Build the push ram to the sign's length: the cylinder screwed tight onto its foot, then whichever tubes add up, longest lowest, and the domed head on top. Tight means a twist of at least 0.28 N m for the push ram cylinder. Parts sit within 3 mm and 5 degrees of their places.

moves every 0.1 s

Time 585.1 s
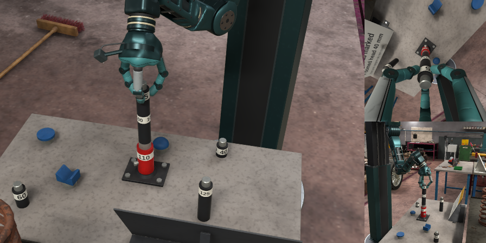C540 R480668470500600499510501600027t500479651i519511652m481511652e523646525

R500499500t500499500i501501500m499501500
R500494500t500499499i501501499m499501499
R500487501499500500500t500495500i505503500m495503500
R500475501498499500500t500486500i511507500m488507500
R503466502497498500500t500482501i515509500m485509500
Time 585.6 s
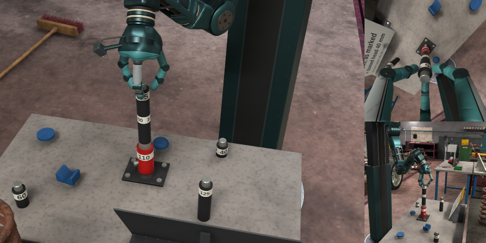C540 R480663471500600498509502600040t500472651i524514652m476514652e521645524

R512467504497497500500t500481501i516509501m484509501
R523475508497495500500
R536487513497493500500t500494500i506504500
R545497517496491500500
R549507518496489499500
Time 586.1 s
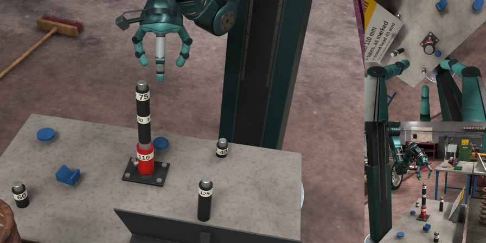C540 R494652476499600491499509600076t500453652i540523652m460523653e525647527

R548513518496488499500
R546520517496487499500
R543527516496487499500
R538534514496488498500
R534538513496488498500
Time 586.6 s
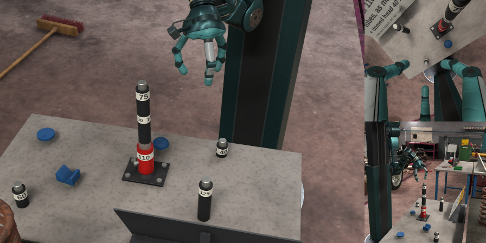C540 R517664484503599484477516596076t500453652i540523652m460523653e546654545

R528543511496489498500
R523547509496490498500
R518549507496492498500
R514550505496493499500
R510552504496494499500
